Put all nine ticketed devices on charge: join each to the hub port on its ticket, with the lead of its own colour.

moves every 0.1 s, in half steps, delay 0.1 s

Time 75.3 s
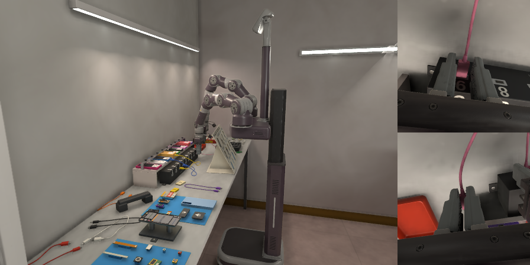C512 R509624760496600501471500404010e533502746 L497642731498600500472500404024e523534690

L500492498
R499494494 L501466494498500498500
R498490489 L505438489499500496500
R496488483 L503416476499500496500
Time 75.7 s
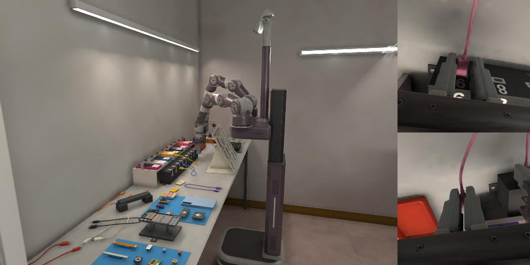C512 R509624760496600501471500404010e533501745 L497639731498600500472500404024e523531690

R493486478 L500404461
R489484475 L497406446
R489484473 L498414436498496500500
R488486471 L496428432498478500500
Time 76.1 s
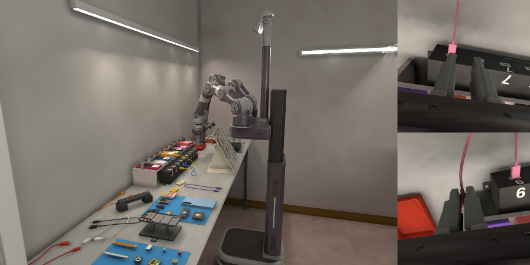C512 R507621756496600501471500404010e533499742 L497620724500600500472500404024e523512684

R486488468 L497442430498458500500
R486488468 L497454428498450500500
R486488468 L496462425498446500500
R487490466 L496468423498446498500
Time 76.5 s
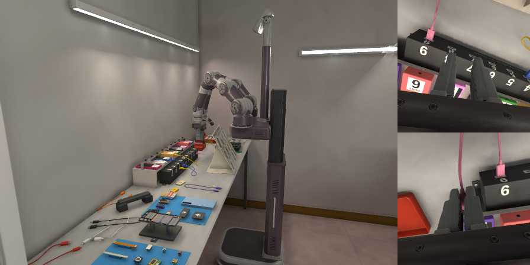C512 R504619750497600501471500404010e532497737 L496607709500600500497500400024e524496674

R487490464 L496474423500446500500
R487492466 L497480421498446500500
R487494466 L497484420498446500500
R487494466 L497490420498446500500
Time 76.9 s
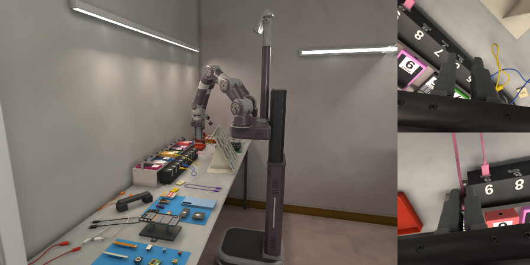C512 R501617743497600501471500404010e530496732 L496602693500600500537500407024e523488664

R487494466 L497496420498446500500
R487496466 L495500417498446500500
R487498466 L495504417500446500500
R487498466 L497508420500444500500
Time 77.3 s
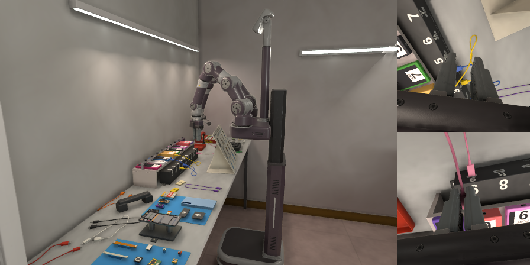C512 R498617736497600501471500404010e529496727 L495601676501600500571500429024e521483655

R487500466 L497512421498444500500
R487500466 L497516421498446502500
R487502466 L497518421498446502500
R487502466 L497520421498446500500
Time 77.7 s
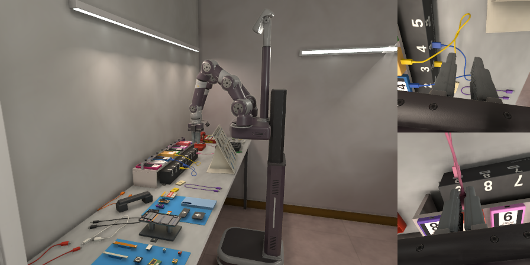C512 R495617729497600501471500404010e527497722 L494604659501600501593500464024e518482646

R486504468 L498524424498446500500
R486506470 L498526424500446500500
R484506470 L498528426500446502500
R484508472 L496530425498446502500
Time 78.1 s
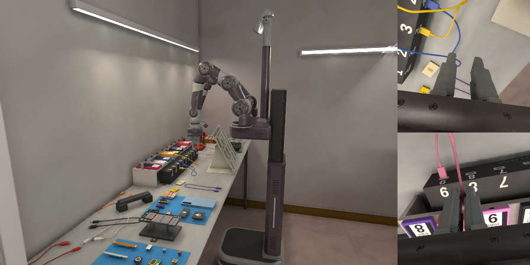C512 R491618722497600501471500404010e525499718 L493609643501600501600499503024e512485637

R483510474 L498532426498446500500
R484512478 L497534428498446500500
R486512481 L497536428498446502500
R486514487 L499538430500446502500
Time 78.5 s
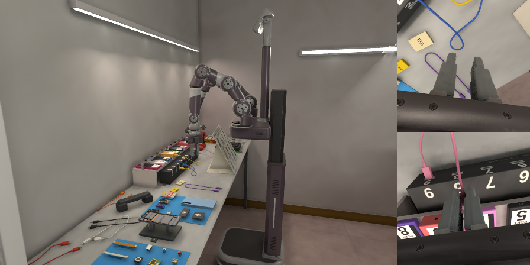C512 R487621716497600501471500404010e523502714 L492616627501600501590499543024e505490626

R488514491 L499538430500446502500
R489512494 L501540431500446500500
R491512496 L502540433500448500500
R494510501 L503538439500450502500
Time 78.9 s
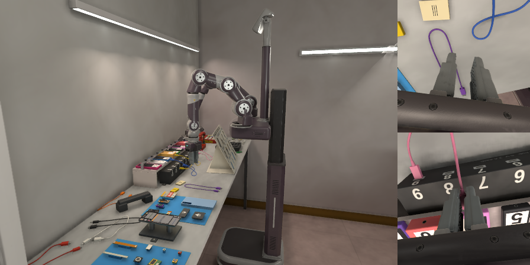C512 R484624713497600501471500404010e521506712 L491624612501600501566499575024e501498614

R496508501 L504534446500456502500
R498506502 L505526460500466502500
R500504502 L504516474498478502500
L503506488
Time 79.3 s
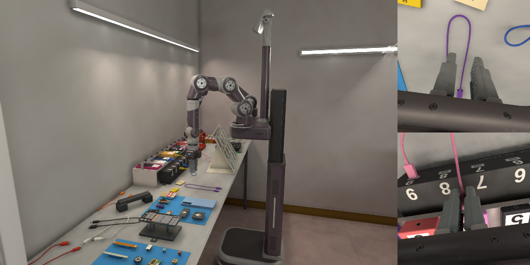C512 R482626713497600501471500404010e519508712 L491631600500600501539499592024e502505603

R502500502
L504500501500500500500
hold
hold
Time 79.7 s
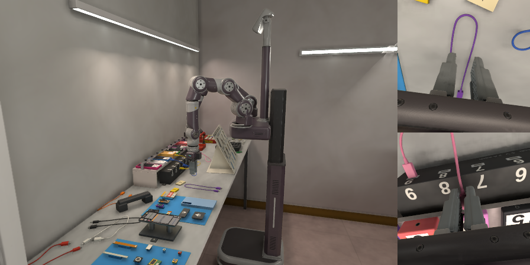C512 R482627713497600501471500404010e519509712 L491632599500600500535500594024e500506602

hold
L502498502
R501498504
hold
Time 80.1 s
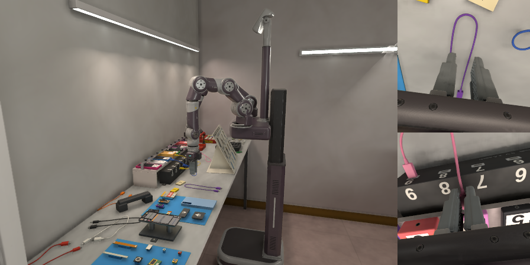C512 R482627713497600501471500404010e519509712 L491632599500600500535500594024e500506602

hold
hold
R499500504
R495500505
R488498508
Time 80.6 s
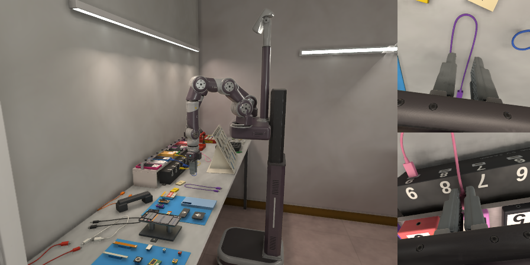C512 R482627714496600501471500404010e519509713 L491632599500600500535500594024e500506602

R482498508
hold
R493500505
hold
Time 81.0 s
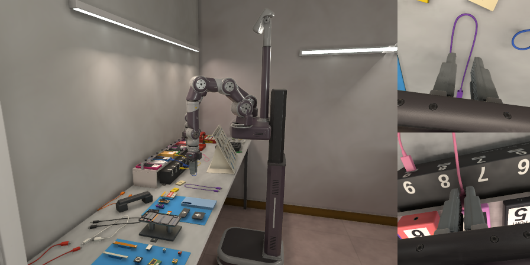C512 R479627715497600501471500404010e518510713 L491632599500600500535500594024e500506602

hold
R493500505
R491500504
R489500506
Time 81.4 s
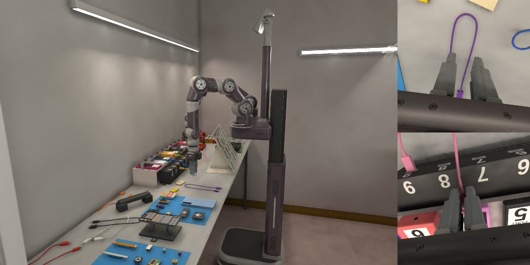C512 R479627715498600501471500404010e518511713 L491632599500600501535500594024e500506602

hold
R493500505
R500500502
hold
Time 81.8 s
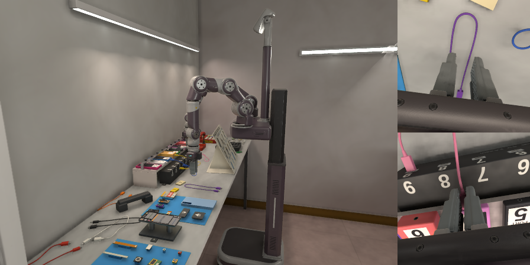C512 R479627715498600501471500404010e518511713 L491632599500600501535500594024e500506602

R502498502
hold
hold
R500498502500500502515
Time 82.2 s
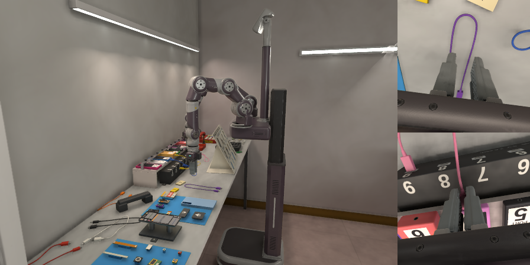C512 R479627715497600501471500404010e518510713 L491632599500600500535499594024e500506602

hold
hold
hold
R504486499500496498500
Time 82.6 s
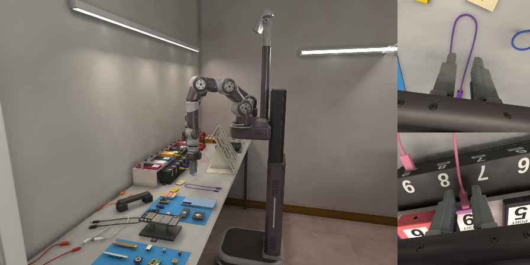C512 R479627715496600501471500404025e518510713 L491632599500600500535500594024e500506602

R507464495499488494500
R508448490499476494500
R510448482499460496500
R513454470498450498500
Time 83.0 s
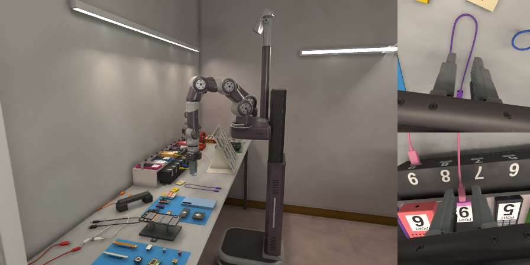C512 R480619713499600500484500401025e520506713 L491632599500600500535500594024e500506602

R515464460500448500500
R516474454500448500500
R519486449500448500500
R520496447500448500500
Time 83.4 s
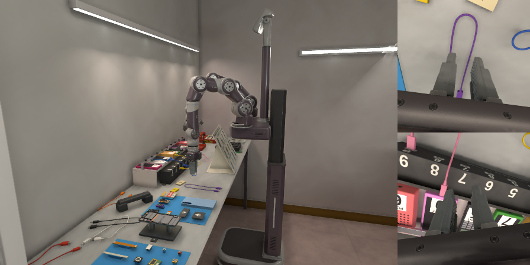C512 R483612704500600500524500403025e524499708 L491632599500600500535500594024e500506602

R522504447500448500500
R522508447498448498500
R519512449498448500500
R517514449500448500500
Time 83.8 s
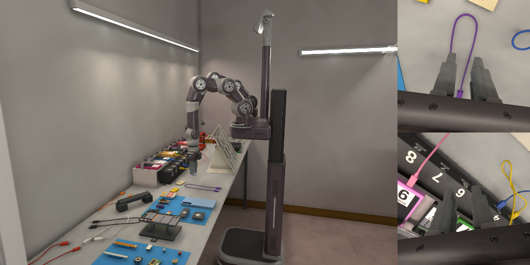C512 R487613692500600500560500420025e526498700 L491632599500600500535500594024e500506602

R519516449500450500500
R519518451498450500500
R519520451498448500500
R519520451500448500500
